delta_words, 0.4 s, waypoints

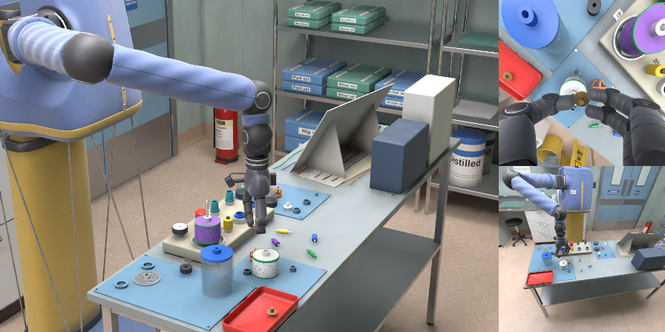R 18 958 1895, 0 100 1, -17 -1 99, 16, tips 0 -22 159, 15 17 161, -15 16 160. Base. Camera 1052, 0 38 92, 100 0 0

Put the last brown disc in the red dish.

R right 1 down 5 near 143 cw 23 close 15t500503499i500495497m500498499 B500500500
